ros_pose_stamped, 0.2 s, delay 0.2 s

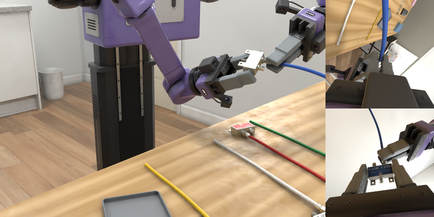R 556 -18 186, 90 24 37, -41 79 46, 54. L 591 8 199, 2 -88 -48, 33 -45 83, 11. Camera 1106 -570 362, -81 49 -33, 52 85 -1
right_pose: {position: {x: 0.5558, y: -0.0181, z: 0.1856}, orientation: {x: 0.072, y: 0.556, z: 0.318, w: 0.765}}
right_gripper: {position: 0.0542}
left_pose: {position: {x: 0.5905, y: 0.0077, z: 0.1995}, orientation: {x: 0.848, y: 0.151, z: -0.076, w: 0.503}}
left_gripper: {position: 0.0105}

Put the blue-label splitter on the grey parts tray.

right_pose: {position: {x: 0.5623, y: -0.0272, z: 0.1988}, orientation: {x: -0.346, y: 0.447, z: 0.097, w: 0.819}}
right_gripper: {position: 0.0441}
left_pose: {position: {x: 0.5909, y: 0.0078, z: 0.1993}, orientation: {x: 0.905, y: 0.188, z: -0.124, w: 0.360}}
left_gripper: {position: 0.0000}
